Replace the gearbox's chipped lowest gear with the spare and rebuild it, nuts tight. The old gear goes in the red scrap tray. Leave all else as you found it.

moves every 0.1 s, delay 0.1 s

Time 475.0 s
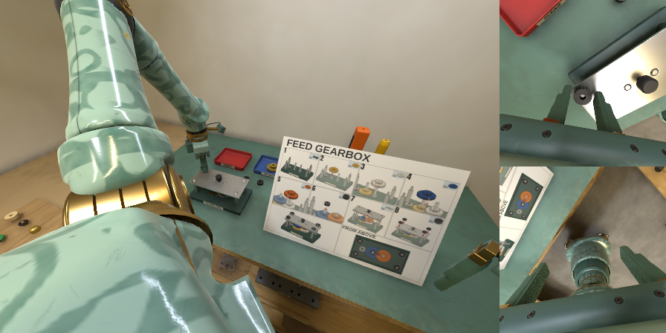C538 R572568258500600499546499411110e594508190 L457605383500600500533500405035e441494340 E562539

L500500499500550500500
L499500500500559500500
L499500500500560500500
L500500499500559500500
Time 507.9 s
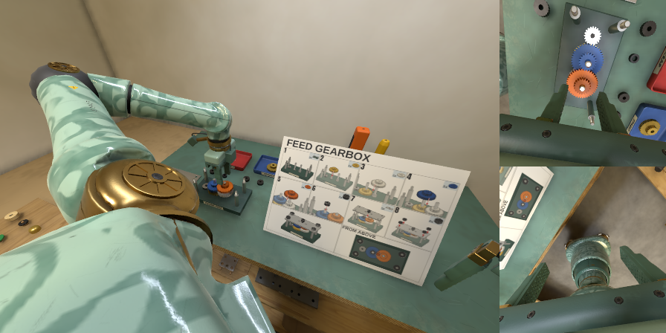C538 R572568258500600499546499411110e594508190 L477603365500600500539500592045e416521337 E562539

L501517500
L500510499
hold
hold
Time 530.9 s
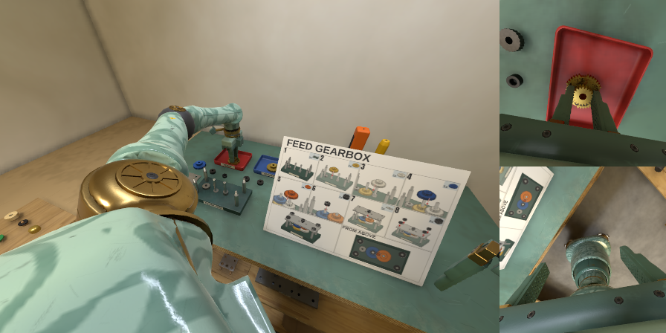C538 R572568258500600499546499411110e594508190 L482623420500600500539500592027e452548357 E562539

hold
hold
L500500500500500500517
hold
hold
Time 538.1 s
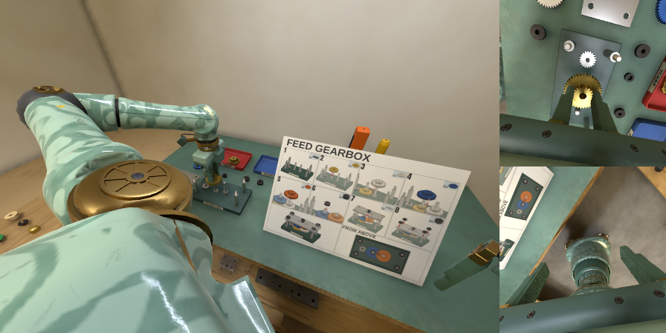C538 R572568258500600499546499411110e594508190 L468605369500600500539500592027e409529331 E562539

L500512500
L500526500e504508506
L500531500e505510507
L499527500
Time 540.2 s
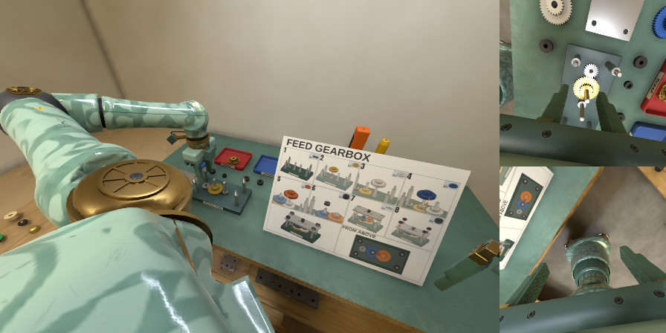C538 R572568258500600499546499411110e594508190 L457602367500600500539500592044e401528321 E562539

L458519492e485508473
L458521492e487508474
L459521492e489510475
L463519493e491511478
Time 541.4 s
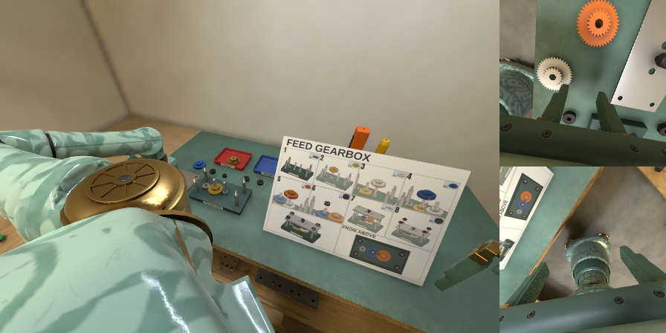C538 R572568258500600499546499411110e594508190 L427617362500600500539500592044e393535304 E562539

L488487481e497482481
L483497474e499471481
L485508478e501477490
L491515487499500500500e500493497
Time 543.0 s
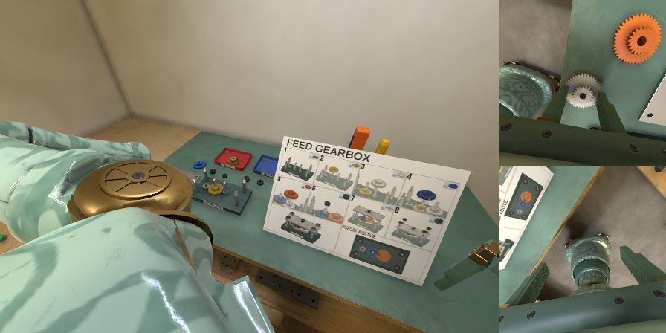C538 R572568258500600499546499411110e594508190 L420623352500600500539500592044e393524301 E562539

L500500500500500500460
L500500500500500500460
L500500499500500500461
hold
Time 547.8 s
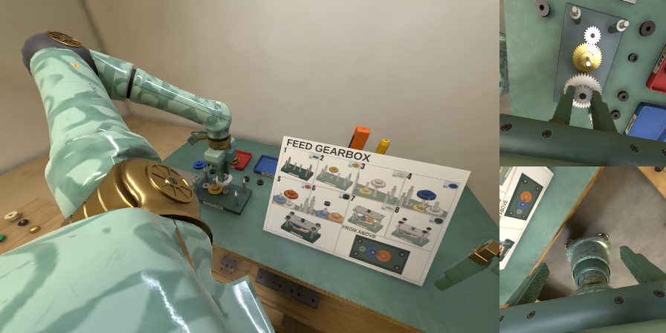C538 R572568258500600499546499411110e594508190 L477602365500600500539500592026e421511337 E562539

L499505500
hold
hold
L500511500
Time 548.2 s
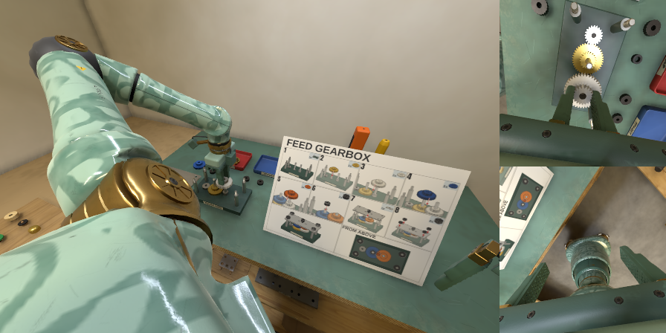C538 R572568258500600499546499411110e594508190 L477604365500600500539500592026e421512338 E562539

L500522500
L500525500
L500522500
L499513500
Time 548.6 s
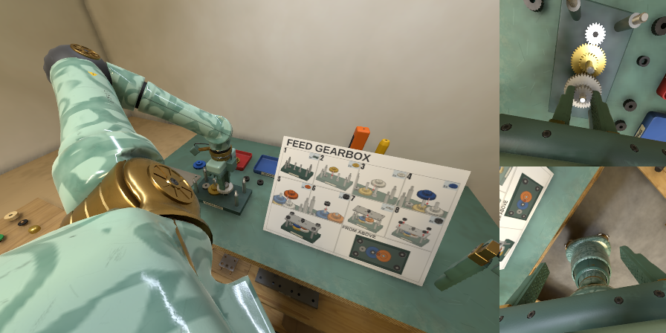C538 R572568258500600499546499411110e594508190 L477612365500600500539500592026e423515341 E562539

hold
hold
hold
L500501500500500500518
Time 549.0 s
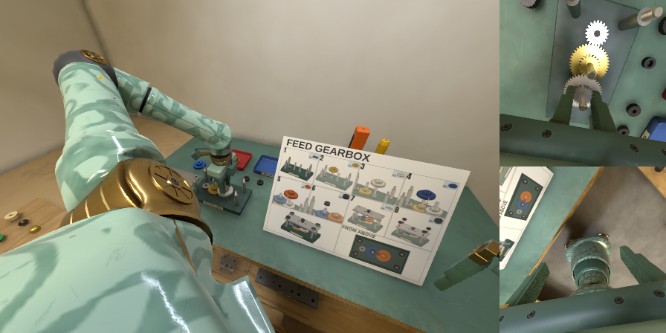C538 R572568258500600499546499411110e594508190 L477615365500600500539500592026e424517342 E562539

hold
hold
hold
L499494499
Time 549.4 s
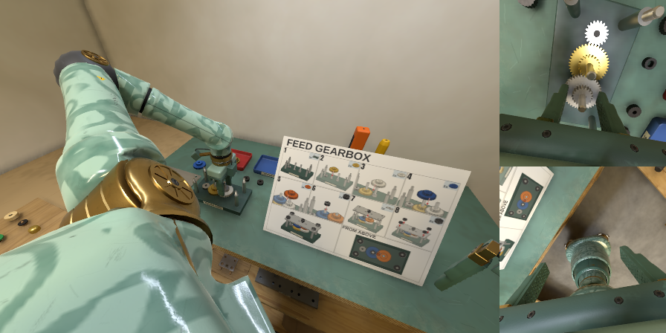C538 R572568258500600499546499411110e594508190 L477615365500600500539500592044e424517342 E562539

L499486499
L500478500
L500471500
L496468504
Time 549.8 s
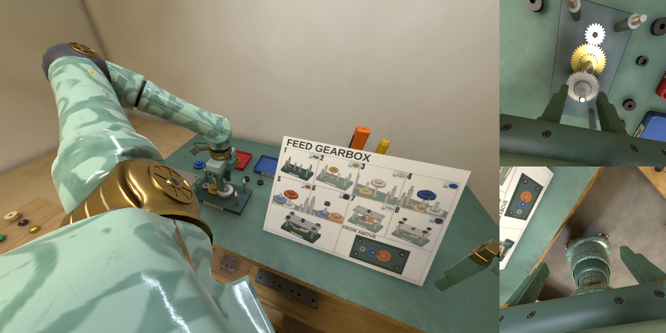C538 R572568258500600499546499411110e594508190 L477608365500600500539500592044e423514340 E562539

L490469513
L482477524
L476491533
L472503537
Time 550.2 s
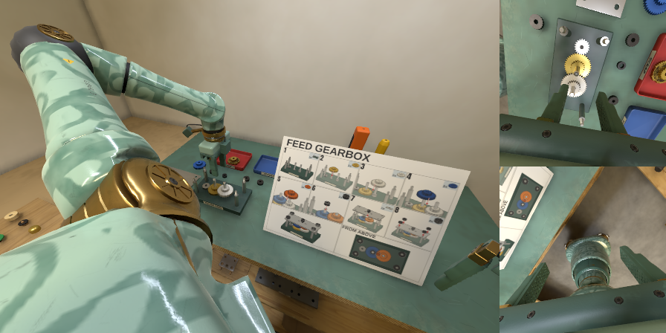C538 R572568258500600499546499411110e594508190 L472597373500600500539500592044e420508335 E562539

L472509538
L472512538
L472514537
L472516537
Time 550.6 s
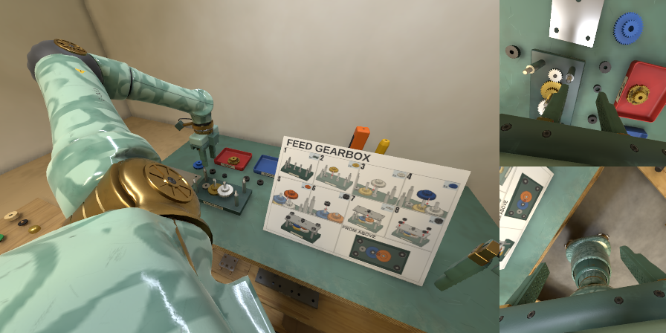C538 R572568258500600499546499411110e594508190 L460601390501600500539500592044e420513338 E562539

L473518536
L474520536
L474522535
L477523530
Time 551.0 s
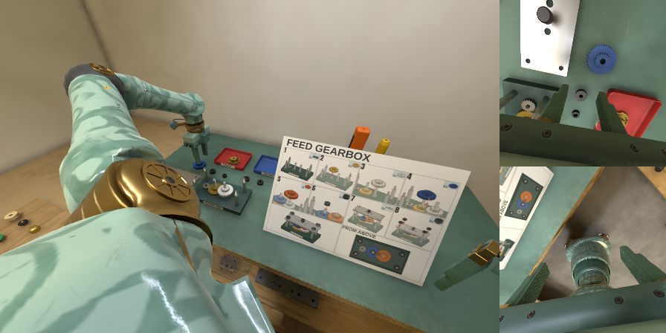C538 R572568258500600499546499411110e594508190 L449609406501600500539500592044e424522344 E562539

L483524523
L490518515
L495509506
L499502501500500501500
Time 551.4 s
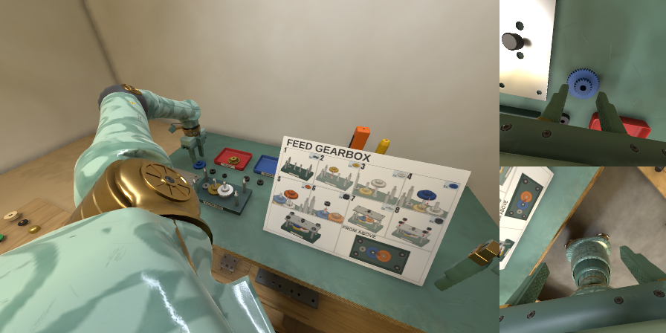C538 R572568258500600499546499411110e594508190 L443618414501600500539500592044e430533349 E562539

L500500500500500501500
L500500500
L500503499
L500508499
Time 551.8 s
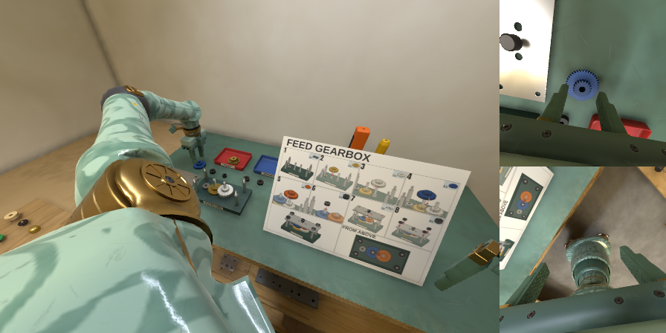C538 R572568258500600499546499411110e594508190 L443619415500600500539500592044e431534349 E562539

L500512500
L501513500
L501509500
L500503500
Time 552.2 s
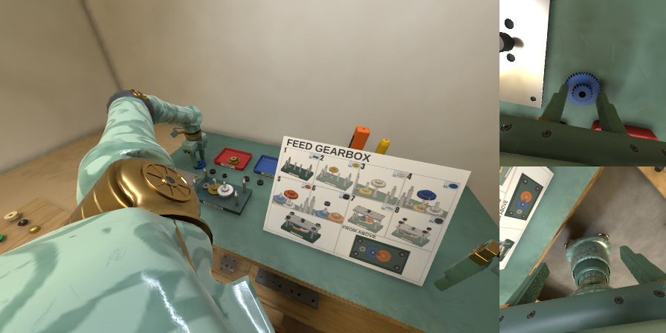C538 R572568258500600499546499411110e594508190 L443623414500600500539500592044e432536350 E562539

hold
L500500499500500500460
L500500499500500500460
L499499499500500500464
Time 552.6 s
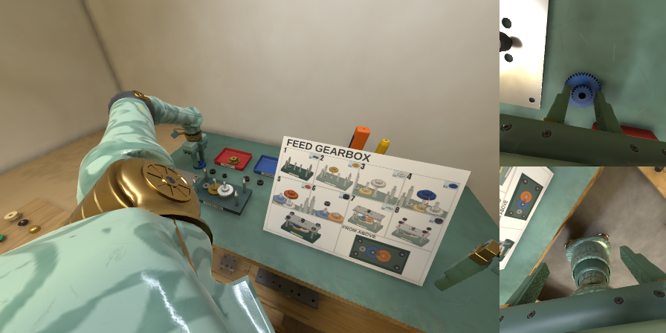C538 R572568258500600499546499411110e594508190 L443624415500600500539500592027e432536351 E562539

L499499500
hold
hold
hold
L500495499
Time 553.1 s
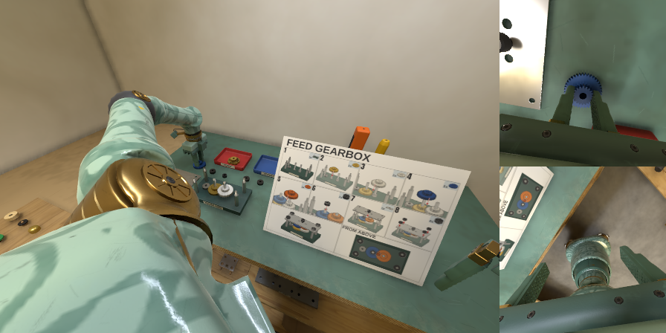C538 R572568258500600499546499411110e594508190 L443624415500600500539500592026e432536350 E562539

L500489499
L501479498
L503469495
L507461487
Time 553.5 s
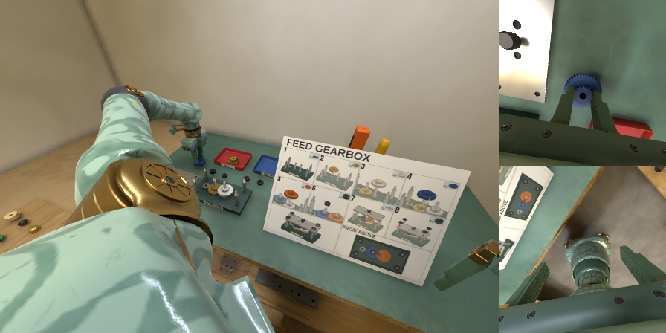C538 R572568258500600499546499411110e594508190 L443617414500600500539500592026e431534349 E562539

L511458479
L515462471e480472480
L519468465
L522474462
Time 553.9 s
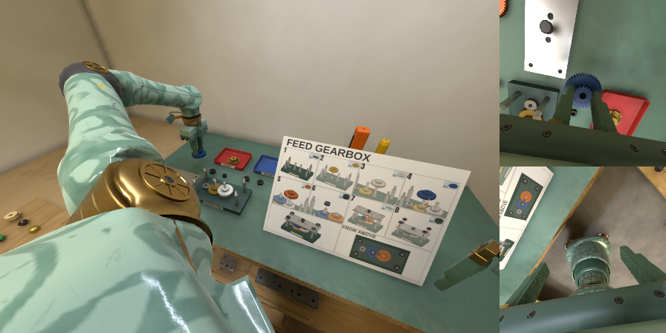C538 R572568258500600499546499411110e594508190 L450599402500600501539499592026e421518340 E562539

L523478459
L524484457
L525489455
L525497455
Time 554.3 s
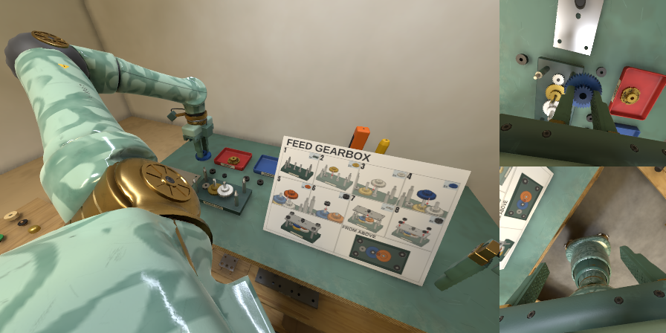C538 R572568258500600499546499411110e594508190 L458592386499600501539500592026e417510334 E562539

L524506457
L518517468
L511524480
L505518491500500499500
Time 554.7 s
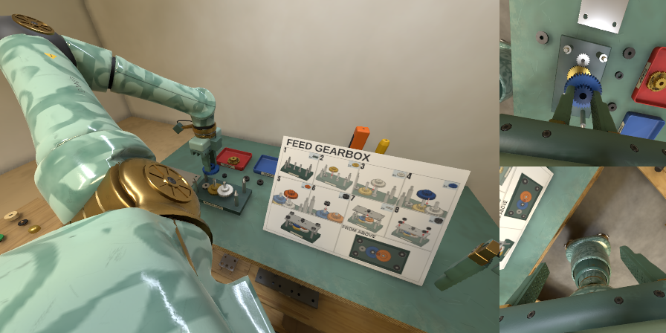C538 R572568258500600499546499411110e594508190 L467596371499600500539500592026e417506331 E562539

hold
hold
L500499499
L500501499
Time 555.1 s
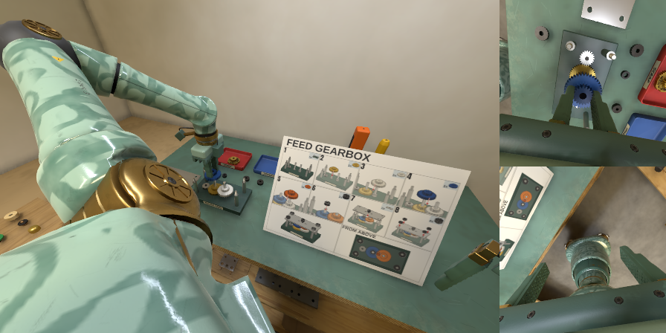C538 R572567258500600499546499411110e594508190 L468599369500600500539500592026e417507332 E562539

L500505499
L501509498
L501511499e500508505
L501511499
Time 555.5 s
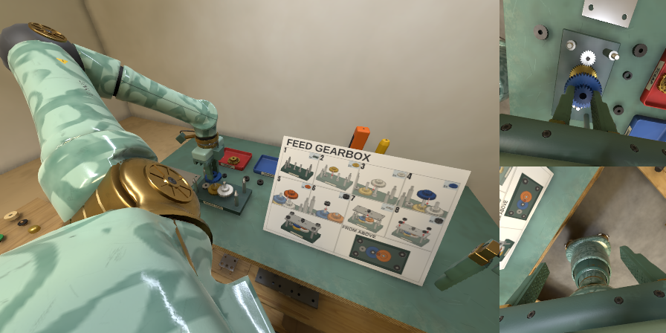C538 R572568258500600499546499411110e594508190 L468602369500600500539500592026e418508333 E562539

L500506500
L500502499
hold
hold
L500508499
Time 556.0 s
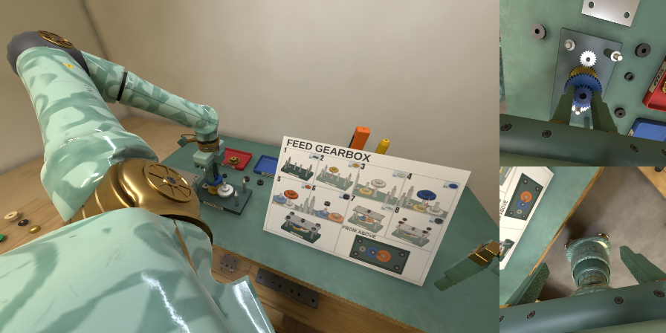C538 R572568258500600499546499411110e594508190 L468605369500600500539500592026e418510334 E562539

L500517499
L500519499
L500517499
L500510499
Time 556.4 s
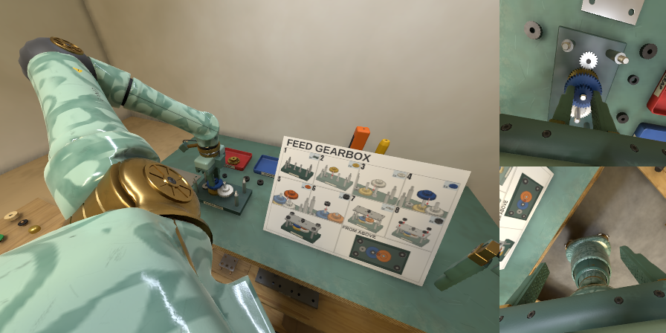C538 R572568258500600499546499411110e594508190 L468611369500600500539500592026e419512337 E562539

hold
hold
hold
L500501499500500500518
hold
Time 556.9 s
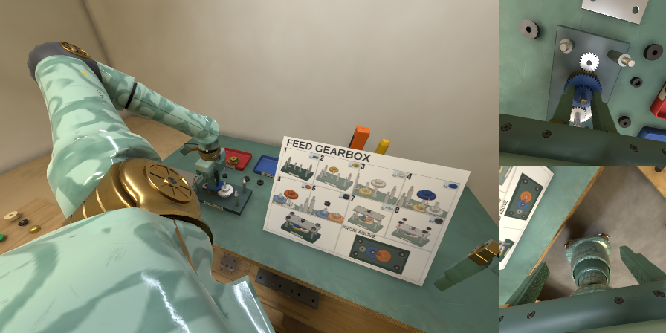C538 R572568258500600499546499411110e594508190 L468613369500600500539500592026e420513338 E562539

hold
hold
L499496500
L499490500
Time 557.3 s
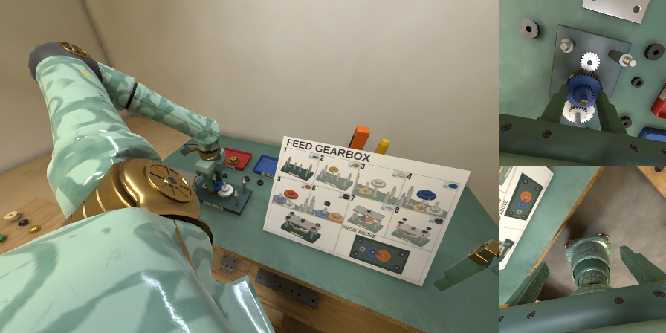C538 R572568258500600499546499411110e594508190 L468613369500600500539500592044e420514338 E562539

L500482500
L500475500
L492474500
L479479500e488488481
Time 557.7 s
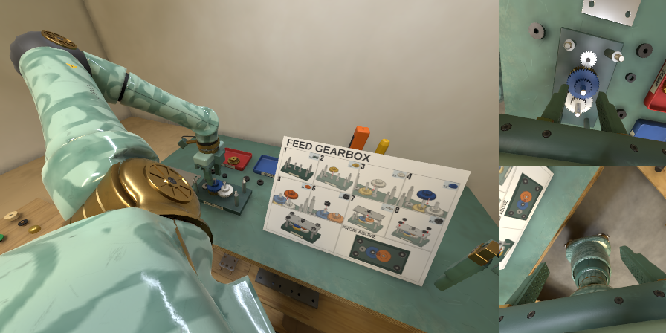C538 R572568258500600499546499411110e594508190 L468605369500600500539500592044e418510335 E562539

L466487500e484491477
L456496501e484494477
L452503502e485498479
L451507501e485502480
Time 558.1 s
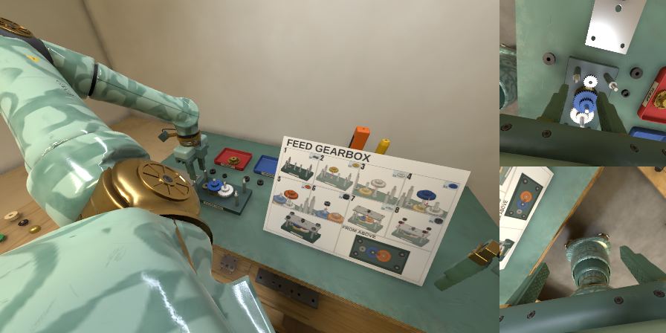C538 R572568258500600499546499411110e594508190 L452601370500600500539499592044e412506326 E562539

L452509501e486505483
L452510501e487507485
L452511501e488509487
L453513501499500501500e489512489
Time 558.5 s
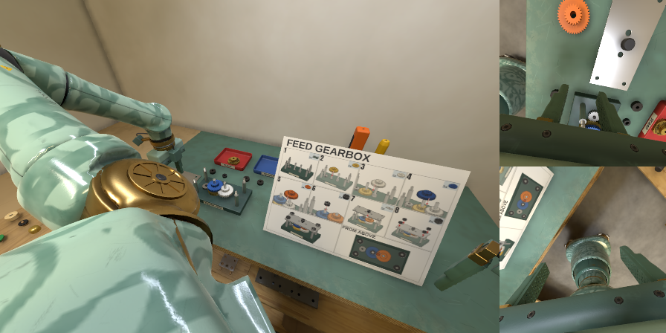C538 R572568258500600499546499411110e594508190 L429606371501600500539499592044e404509316 E562539

L454515501
L455517501
L460519501
L470521501
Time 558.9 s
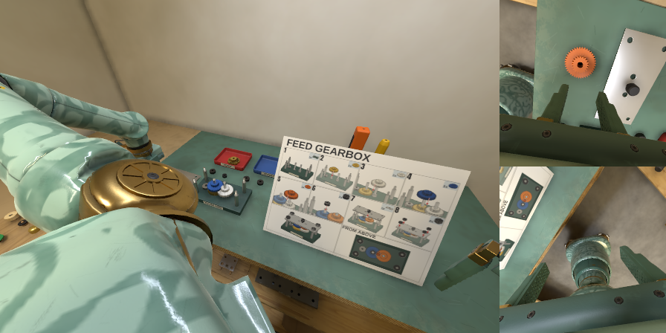C538 R572568258500600499546499411110e594508190 L411612372500600500539500592044e401514314 E562539

L482517501
hold
L499501500
hold
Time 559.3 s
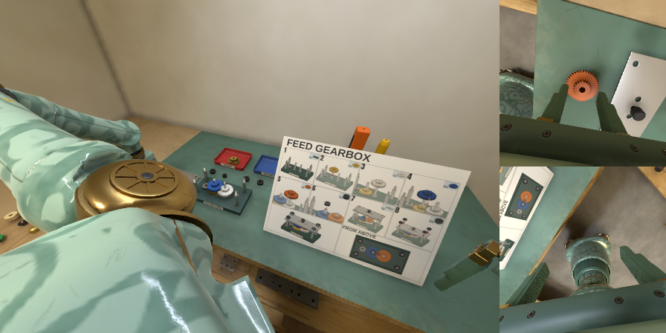C538 R572568258500600499546499411110e594508190 L405618372500600500539500592044e399519314 E562539

hold
L500506500
L500511499
L501513499
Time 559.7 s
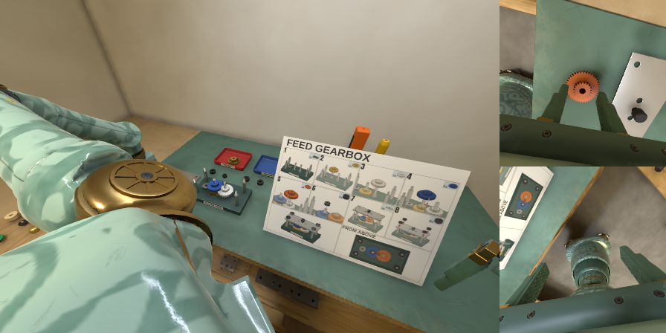C538 R572568258500600499546499411110e594508190 L405619372500600500539500592044e399520315 E562539

L501511499
L500506500
hold
hold
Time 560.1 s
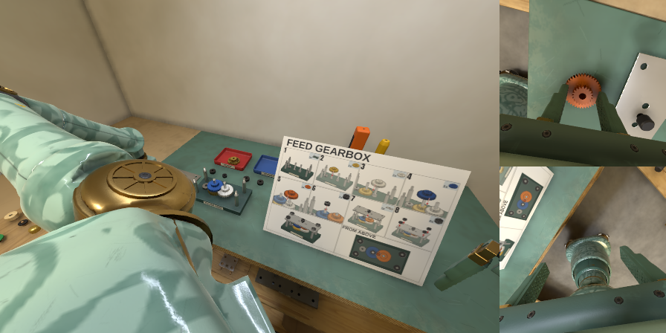C538 R572568258500600499546499411110e594508190 L405623372500600500539500592044e400522316 E562539

L500499499500500500460
L500499499500500500460
L500500500500500500470
L500500500
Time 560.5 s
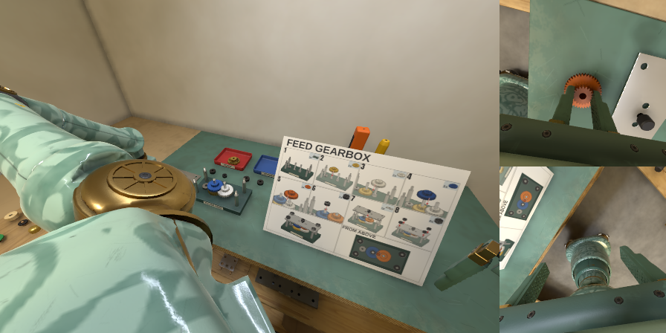C538 R572568258500600499546499411110e594508190 L405623372500600500539500592026e400522316 E562539

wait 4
L500489500
L501477500
L508469499
L516467498
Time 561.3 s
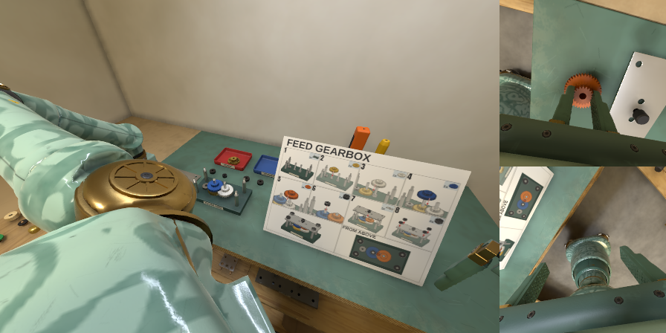C538 R572568258500600499546499411110e594508190 L405618372500600500539500592026e400519314 E562539

L528470497
L539475497
L544480497
L546484496500500499500e509487506
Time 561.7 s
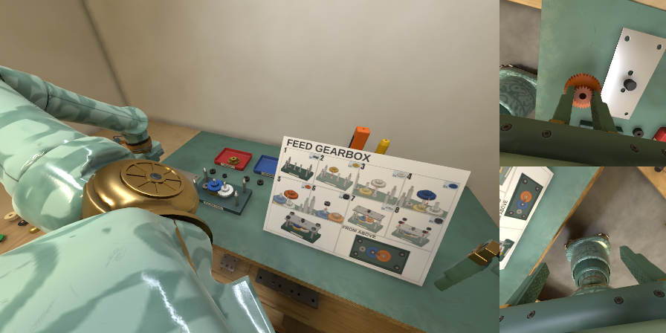C538 R572568258500600499546499411110e594508190 L417606371499600500539500592026e402509313 E562539

L548488496e510490509
L548489497e512491513
L548491497e513493516
L549492496
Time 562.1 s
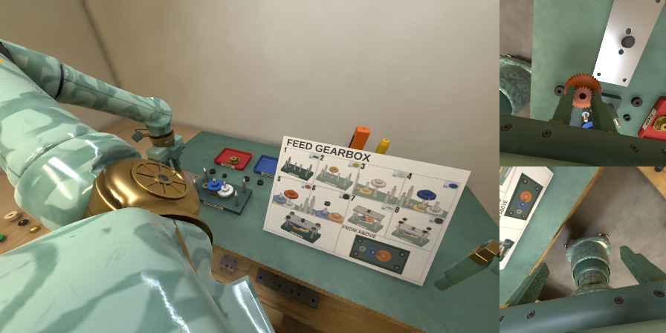C538 R572568258500600499546499411110e594508190 L437600369499600500539500592026e407504317 E562539

L549494496
L549495496
L549497496
L547500496
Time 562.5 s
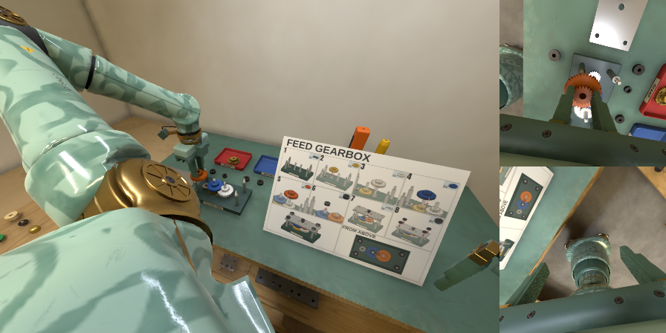C538 R572568258500600499546499411110e594508190 L459597367499600500539500592026e414502326 E562539

L540505497
L530508498
L516506499
hold
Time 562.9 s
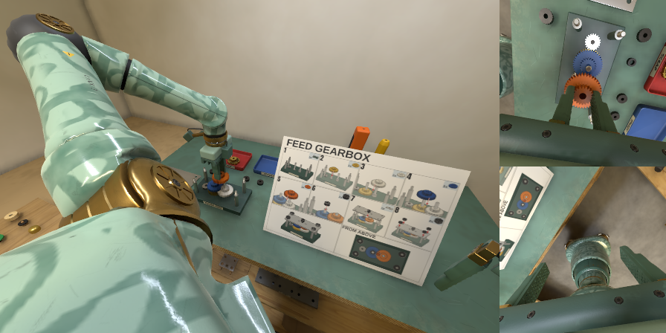C538 R572568258500600499546499411110e594508190 L476599365500600499539501592026e422506336 E562539

hold
L499499499501500500500
hold
hold
